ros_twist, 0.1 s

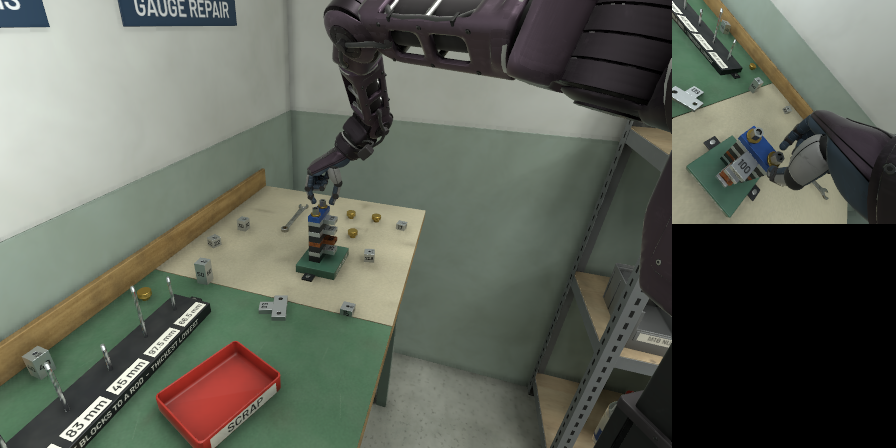R 227 -642 1000, 0 0 -100, 94 -34 0, 15, tips 13 20 104, 12 59 105, 5 36 62, -8 34 55, -18 33 50. Base. Camera 380 101 1344, -21 -86 -47, -97 23 2

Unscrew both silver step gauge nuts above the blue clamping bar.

twist: {linear: {x: -0.002, y: -0.003, z: 0.044}, angular: {x: 0.00, y: 0.00, z: -0.48}}
gripper: {position: 0.015}
thumb: {thumb_x: 0.000, thumb_y: 0.000, thumb_z: 0.000}
index: {index_x: 0.000, index_y: 0.000, index_z: 0.000}
middle: {middle_x: 0.000, middle_y: 0.000, middle_z: 0.000}
ring: {ring_x: 0.000, ring_y: 0.000, ring_z: 0.000}
little: {little_x: 0.000, little_y: 0.000, little_z: 0.000}
cmd_vel: {linear: {x: 0.000, y: 0.000}, angular: {z: 0.00}}
